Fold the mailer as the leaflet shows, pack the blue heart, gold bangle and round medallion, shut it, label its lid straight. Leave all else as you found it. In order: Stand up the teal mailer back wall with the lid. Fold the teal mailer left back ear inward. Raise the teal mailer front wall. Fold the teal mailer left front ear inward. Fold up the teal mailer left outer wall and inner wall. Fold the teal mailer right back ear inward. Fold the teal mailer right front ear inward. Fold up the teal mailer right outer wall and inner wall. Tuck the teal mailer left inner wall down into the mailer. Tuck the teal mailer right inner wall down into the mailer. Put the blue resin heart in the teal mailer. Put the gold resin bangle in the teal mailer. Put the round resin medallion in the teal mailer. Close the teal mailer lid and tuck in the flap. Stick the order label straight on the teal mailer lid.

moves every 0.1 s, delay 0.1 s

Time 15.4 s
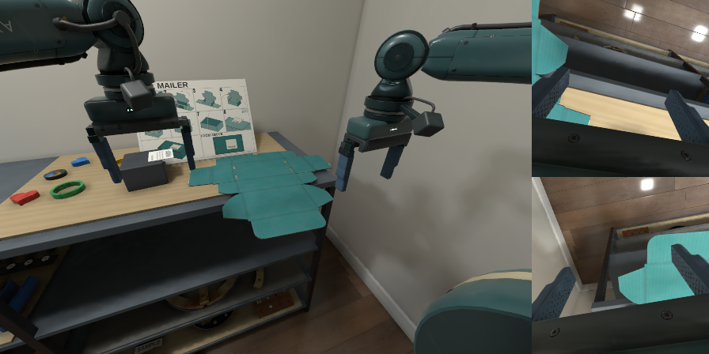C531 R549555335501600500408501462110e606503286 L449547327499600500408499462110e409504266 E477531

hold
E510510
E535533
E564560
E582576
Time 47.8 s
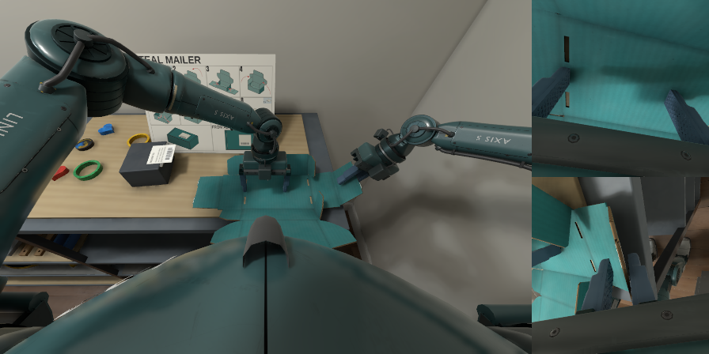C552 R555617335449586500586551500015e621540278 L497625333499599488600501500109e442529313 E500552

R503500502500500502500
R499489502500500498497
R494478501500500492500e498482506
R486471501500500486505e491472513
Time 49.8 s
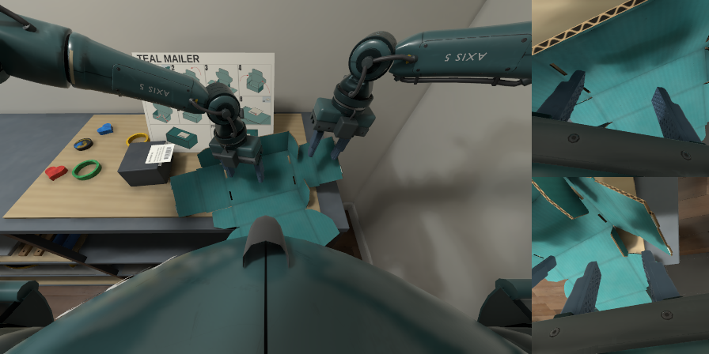C552 R530590334488599494599512500050e602517295 L482606331519598499590482461073e417516306 E500552

R476565499495499491500 L457484475516539482460
R492568498 L467491462518539484460
R496563500 L472502454519538487460
R497546501 L474518453519536488460
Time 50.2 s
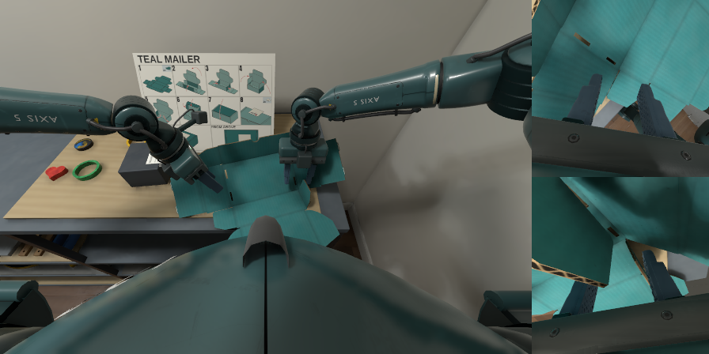C552 R521617334500599486600500500050e581527309 L466601317545589504547480414037e383523285 E500552

R499528500 L478530458517533489467
R501515499 L490535469513526492500
R501512498499500500500 L505535483509517495500
L519533498504509497500
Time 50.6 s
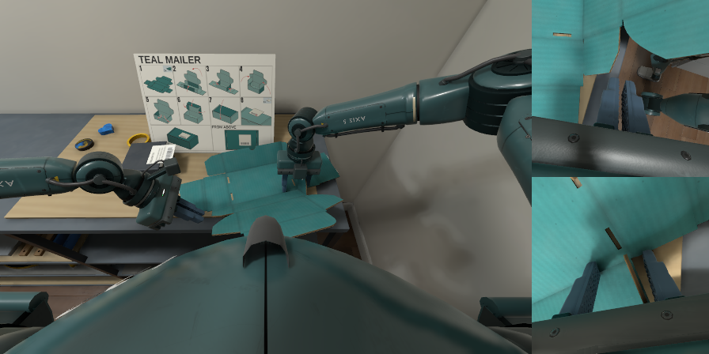C552 R521625335500599488600500500050e578534311 L460612302559581501505498400001e370535267 E500552

L526528506
L518517506
L507506503
hold
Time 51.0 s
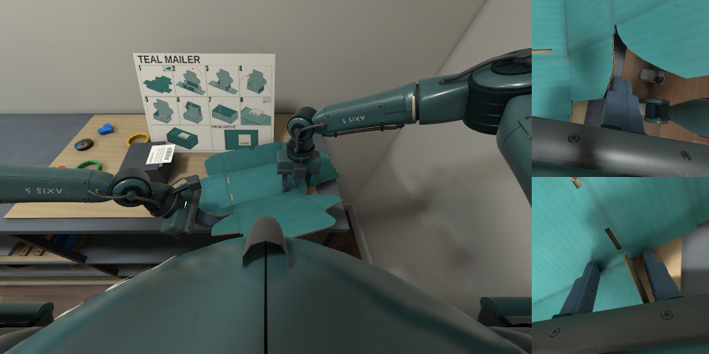C552 R520625335500599487600500500050e578534310 L468622302560580500500500400000e376540277 E500552

hold
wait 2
L499500502
L499500503
hold
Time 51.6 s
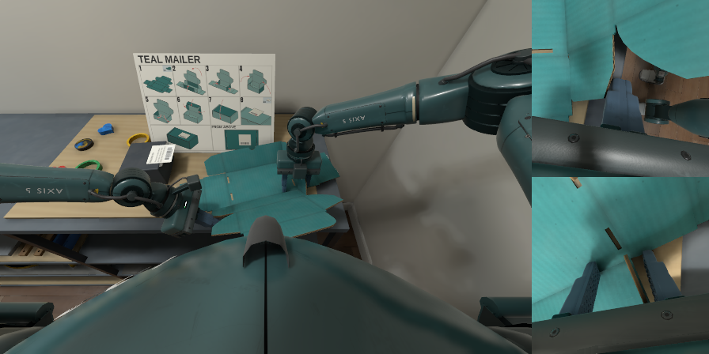C552 R521625335500599487600500500050e578534311 L468621303560580500500500400000e376540277 E500552

hold
L500501501
hold
R501500498 L493492499
R502479498 L480475495
R503459498 L479466499498493502540
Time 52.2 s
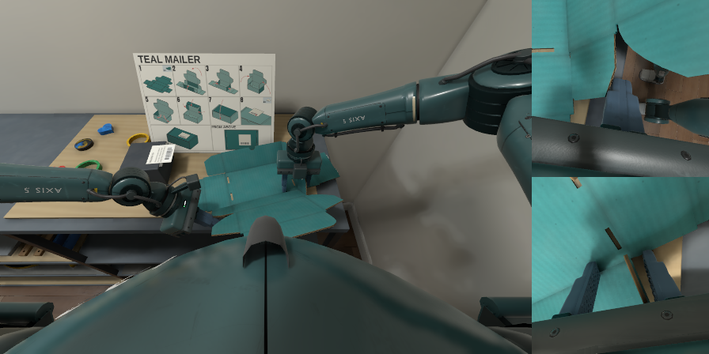C552 R521624334500599487600500500050e578534310 L467620302560580500501499400000e375539275 E500552

R502449499 L492469508493481506540
R505456500500500502497e514474491 L505478518488471509540
R513469502501500506500 L513487525487467510540e517489531
R520479502501501510500 L518491526487466510540e524493539
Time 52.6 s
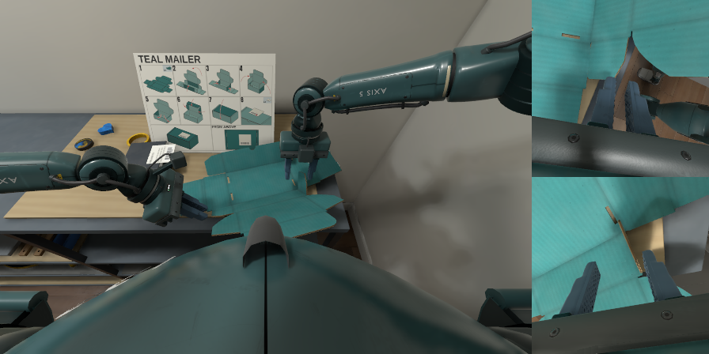C552 R522606334499599487600501500049e583524307 L463608305553584506525491404017e372533270 E500552

R533493502502501517500 L522492527486463511540
R548509503504502526500 L525491531484458513540
R559520502504502531500 L527491534482454514540
R562522502505502533500 L527490534482453514540e560483545
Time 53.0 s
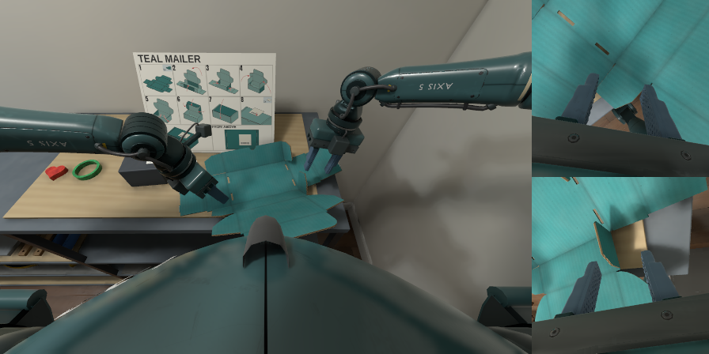C552 R536603335474596490597526499047e606527295 L471604317532594510573482434053e387529289 E500552

R561522503505502533500 L525491532482454513540e561485537
R561521504505503532500 L525493532483455513539
R546516503505502524500 L522506527485462512500
R522507502 L516526520489472509500
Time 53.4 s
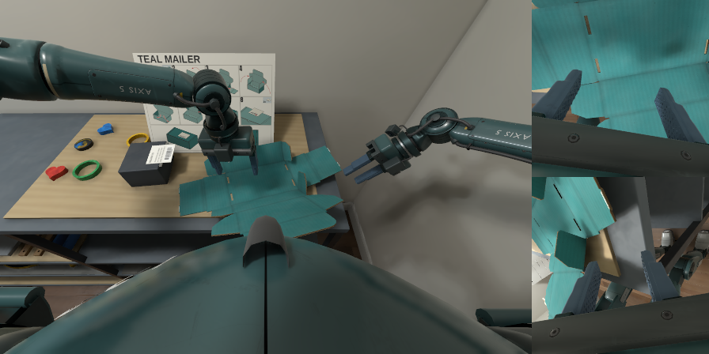C552 R562612335433574497574567499047e624543273 L481601332508600497600492499089e412523306 E500552

L508542512494483505500
R497499500 L502550506
R499500499500500500500 L500539502
L499519501501500500500
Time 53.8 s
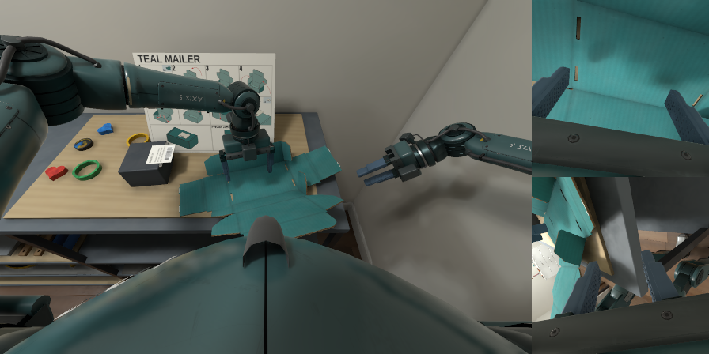C552 R568614335426567499567574500047e625545270 L486618338501599487596503527110e426535311 E500552

hold
R499500500
L500500500
hold
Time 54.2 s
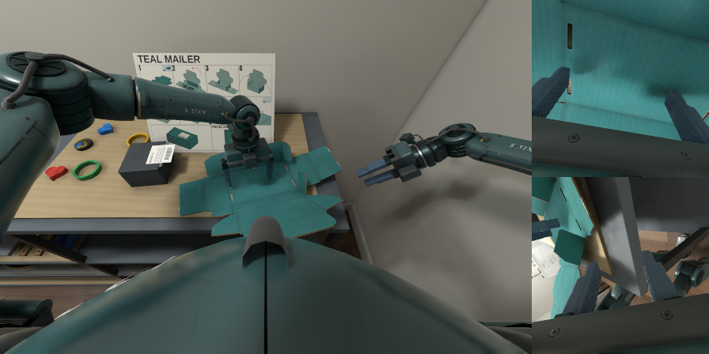C552 R568614335426567500567574500047e625545270 L486621338501599488596503527110e426536311 E500552

hold
R500499499 L500499499
hold
R500499499 L500500499
hold
